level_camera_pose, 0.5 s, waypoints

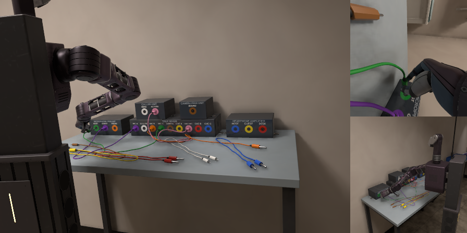R -473 318 1464, 31 63 71, -92 0 40, 5, tips 13 26 104, 13 48 105, 6 38 53, -8 36 47, -18 35 43. Base. Camera 363, -2 19 98, 100 8 0
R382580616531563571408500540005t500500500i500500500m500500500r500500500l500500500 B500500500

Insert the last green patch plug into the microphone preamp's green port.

R382579617529564571407501537000t500512496i501489496l500499500
